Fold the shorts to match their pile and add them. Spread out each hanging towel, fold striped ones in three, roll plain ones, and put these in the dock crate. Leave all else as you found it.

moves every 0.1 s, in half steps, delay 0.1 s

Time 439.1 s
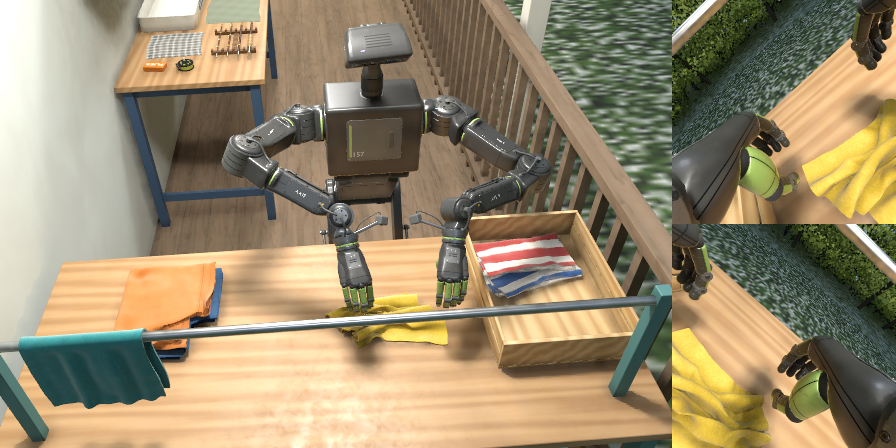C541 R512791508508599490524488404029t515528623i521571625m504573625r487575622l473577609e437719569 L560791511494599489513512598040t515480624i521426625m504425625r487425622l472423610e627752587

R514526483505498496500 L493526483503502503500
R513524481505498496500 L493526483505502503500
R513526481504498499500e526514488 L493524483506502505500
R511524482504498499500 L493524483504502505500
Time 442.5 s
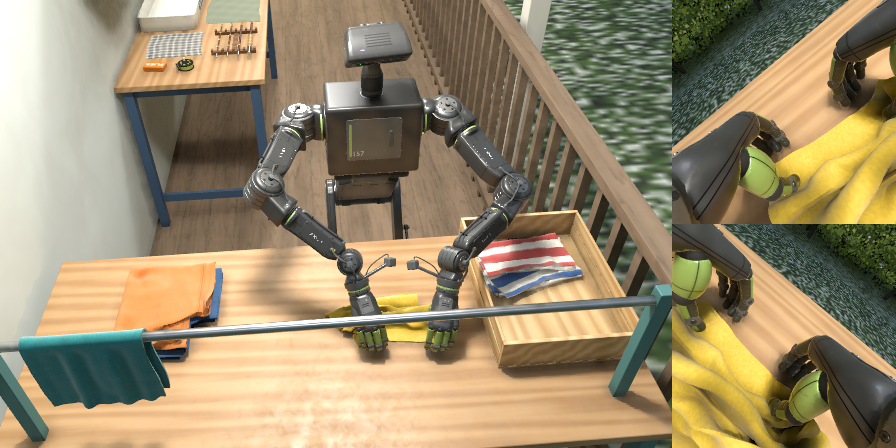C541 R521822506514599500528497404040t514519624i521574625m504574625r487575622l473577609e447740563 L555821503486599499516503599041t514481625i521426625m504425625r487425622l472423610e617765584

L501506502t502499500
Rt502499500
hold
hold
Rt502500501 Lt502499500
hold
Rt503500501
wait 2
Rt501505500i500495500m500495500r500494499l500496500 Lt501494500i500505500m500505500r500505500l500504500
R499506504t500505500 L500504506
R498506507t500505500i500495500m500495500r500494500 L500504508i500505500m500505500r500505500
R496506508t500505500i500495500m500495500r500495500l500496500 L502504508t500495500i500505500m500506500r500506500l500504500
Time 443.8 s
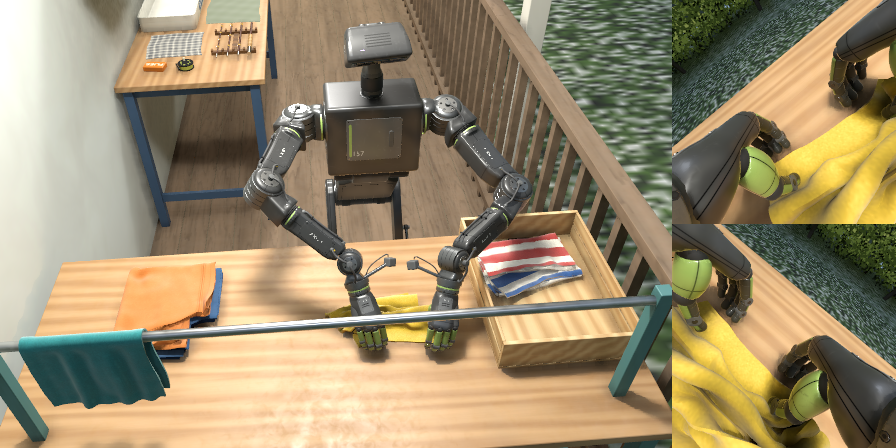C541 R521822506514599501528497404033t514522625i521570625m504570625r487570621l473573609e447740563 L555821504486599499516504599033t515477625i521430625m504429625r487430622l472427610e618765584

R496506508t500505500i500495500m500495500r500495500l500496500 L502504508t500495500i500505500m500505500r500506500l500504500
R496506508t500505500i500495500m500495500r500495500l500496500 L500504508t500495500i500505500m500506500r500506500l500505500
R496504508t500505500i500495500m500495500r500495500l500495500 L500506508t500495500i500505500m500506500r500506500l500505500
R498506507t500505500i500495500m500495500r500495500l500495500 L502506508t500495500i500505500m500506500r500506500l500506500
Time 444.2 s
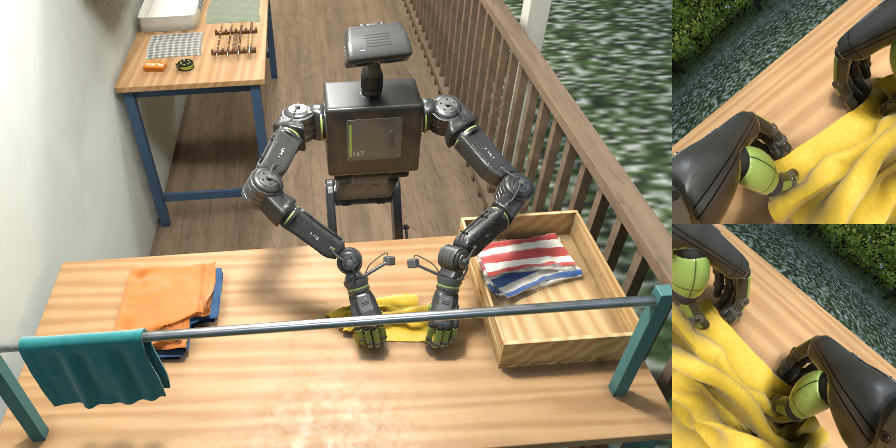C541 R520822507514599500528497404022t515527625i521564625m504564625r487564622l473569610e446740563 L555821505486599498516504599022t515473625i521436626m504436626r487436622l472432610e618765585

R498506507t500505500i500495500m500495500r500495500l500495500 L502506508t500495500i500506500m500506500r500506500l500506500
R496506508t500506500i500494500m500495500r500495500l500494500 L500506508t500495500i500506500m500506500r500506500l500506500
R496506508t500506500i500494500m500495500r500495500l500494500 L500506508t500494500i500506500m500506500r500506500l500506500
R496506508t500506500i500494500m500495500r500495500l500494500 L502508508t500494500i500506500m500506500r500506500l501506500
